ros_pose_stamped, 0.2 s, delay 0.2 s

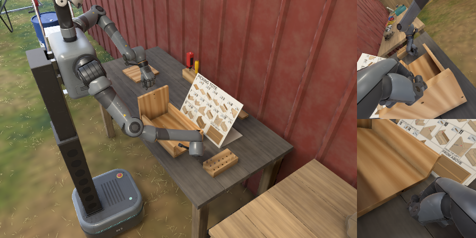R 501 -392 787, -13 20 -97, 84 54 0, 0, tips 38 63 102, 25 43 65, 6 40 65, -13 37 60. L 425 46 1023, -4 -1 -100, -20 98 0, 0, tips 39 -64 102, 25 -42 67, 6 -40 65, -13 -38 60. Base. Camera -97 -1349 2048, 35 67 -66, 88 -48 -1
right_pose: {position: {x: 0.5015, y: -0.3917, z: 0.7867}, orientation: {x: -0.474, y: -0.872, z: -0.059, w: 0.106}}
right_gripper: {position: 0.0000}
right_thumb: {thumb_x: 0.0376, thumb_y: 0.0634, thumb_z: 0.1021}
right_index: {index_x: 0.0248, index_y: 0.0427, index_z: 0.0648}
right_middle: {middle_x: 0.0056, middle_y: 0.0403, middle_z: 0.0649}
right_ring: {ring_x: -0.0130, ring_y: 0.0371, ring_z: 0.0599}
left_pose: {position: {x: 0.4252, y: 0.0464, z: 1.0233}, orientation: {x: 0.101, y: -0.995, z: 0.002, w: 0.019}}
left_gripper: {position: 0.0000}
left_thumb: {thumb_x: 0.0387, thumb_y: -0.0641, thumb_z: 0.1024}
left_index: {index_x: 0.0246, index_y: -0.0421, index_z: 0.0675}
left_middle: {middle_x: 0.0056, middle_y: -0.0404, middle_z: 0.0646}
left_ring: {ring_x: -0.0130, ring_y: -0.0376, ring_z: 0.0598}
base: {forward: 0.0000, left: 0.0000, turn_left: 0.000}

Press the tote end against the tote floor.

right_pose: {position: {x: 0.5008, y: -0.3907, z: 0.7880}, orientation: {x: -0.474, y: -0.872, z: -0.058, w: 0.105}}
right_thumb: {thumb_x: 0.0371, thumb_y: 0.0644, thumb_z: 0.1018}
right_index: {index_x: 0.0247, index_y: 0.0427, index_z: 0.0643}
right_middle: {middle_x: 0.0056, middle_y: 0.0403, middle_z: 0.0648}
right_ring: {ring_x: -0.0127, ring_y: 0.0372, ring_z: 0.0598}
left_pose: {position: {x: 0.3726, y: 0.1037, z: 0.9842}, orientation: {x: 0.246, y: -0.968, z: 0.024, w: 0.041}}
left_thumb: {thumb_x: 0.0370, thumb_y: -0.0646, thumb_z: 0.1012}
left_index: {index_x: 0.0246, index_y: -0.0421, index_z: 0.0654}
left_middle: {middle_x: 0.0056, middle_y: -0.0404, middle_z: 0.0644}
left_ring: {ring_x: -0.0128, ring_y: -0.0373, ring_z: 0.0598}
